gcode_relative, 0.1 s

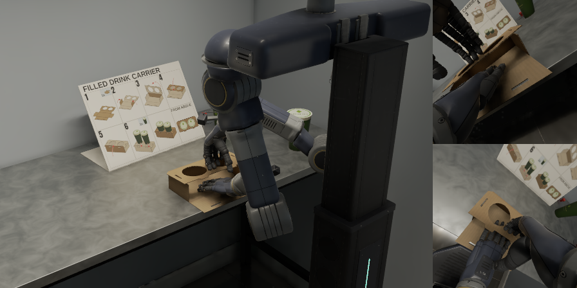R 370 12 947, -31 0 -95, 95 0 -31, 79, tips 15 -1 125, 21 94 126, 5 93 125, -12 95 122, -27 93 108. L 346 3 817, 21 -4 -98, -98 1 -21, 30, tips 56 -104 74, 27 -144 97, 4 -154 101, -18 -146 97, -40 -123 86. Base. Camera -811 948 1727, 71 -56 -42, -62 -79 -1

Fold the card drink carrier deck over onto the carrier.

T1 G91 G1 X0.0 Y0.0 Z0.0 A0.0 B0.0 C0.0 S79.7
T2 G91 G1 X0.0 Y0.0 Z0.0 A0.0 B0.0 C0.0 S15.0
